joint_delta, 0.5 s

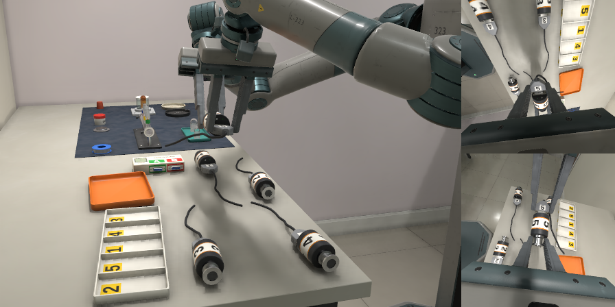R joints 56 34 -31 103 -99 96 -31, 652 -154 180, 19 57 -80, 98 -16 11, 29. L joints 84 14 -67 82 89 -90 145, 666 -55 200, 1 -37 -93, 98 -17 8, 39. Torso joints 645. Camera 1010 756 421, -39 -87 -30, -91 40 1

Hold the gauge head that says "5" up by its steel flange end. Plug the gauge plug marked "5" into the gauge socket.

R499499501501501497500471 L496498503504498508509490
